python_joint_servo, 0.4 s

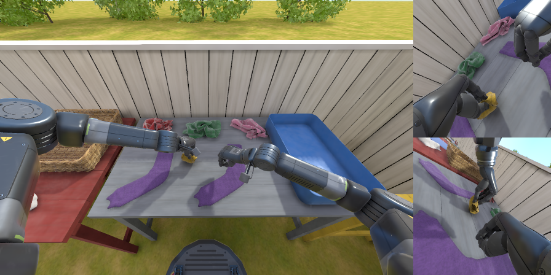R joints 47 47 -64 114 51 -43 11, 449 -74 852, 15 19 -97, 60 76 24, 0, tips 12 44 121, 21 50 126, 4 51 126, -13 51 122, -28 53 109. L joints 99 32 -122 105 45 -43 77, 500 78 854, 1 0 -100, -92 40 -1, 1, tips 16 -37 125, 22 -53 127, 5 -53 125, -12 -47 122, -27 -49 109. Torso joints 293. Base. Head 0 43. Camera 95 0 1386, 70 0 -71, 0 -100 0
right.servo_j([0.827, 0.816, -1.119, 1.982, 0.887, -0.744, 0.193])
right.gripper.move(0.000)
right.move_thumb(0.012, 0.044, 0.121)
right.move_index(0.021, 0.050, 0.126)
right.move_middle(0.004, 0.051, 0.126)
right.move_ring(-0.013, 0.051, 0.122)
right.move_little(-0.028, 0.053, 0.109)
left.servo_j([1.731, 0.551, -2.135, 1.838, 0.786, -0.742, 1.339])
left.gripper.move(0.001)
left.move_thumb(0.016, -0.037, 0.125)
left.move_index(0.022, -0.053, 0.127)
left.move_middle(0.005, -0.053, 0.125)
left.move_ring(-0.012, -0.047, 0.122)
left.move_little(-0.027, -0.049, 0.109)
torso.move(0.293)
base.move(0.000, 0.000, 0.000)
head.move(-0.001, 0.751)

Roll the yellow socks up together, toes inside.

right.servo_j([0.826, 0.816, -1.119, 1.982, 0.886, -0.744, 0.193])
right.move_thumb(0.012, 0.044, 0.120)
right.move_index(0.022, 0.048, 0.124)
right.move_middle(0.004, 0.050, 0.125)
right.move_little(-0.027, 0.053, 0.109)
left.servo_j([1.860, 0.434, -2.178, 1.689, 1.298, -0.775, 1.061])
left.gripper.move(0.000)
left.move_thumb(0.020, -0.074, 0.106)
left.move_index(0.019, -0.030, 0.116)
left.move_middle(0.005, -0.043, 0.120)
left.move_ring(-0.012, -0.048, 0.122)
left.move_little(-0.027, -0.048, 0.109)
